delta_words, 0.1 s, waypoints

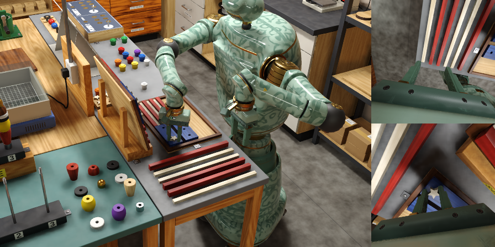R -10 1062 1425, 0 100 0, -99 0 15, 27. L 213 939 1276, 1 100 0, -47 0 88, 60. Base. Camera 1101, 2 57 82, 100 -3 0

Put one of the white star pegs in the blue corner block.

R right 0 ccw 1 open 3 L left 1 away 1 tipaway 0 B500500500
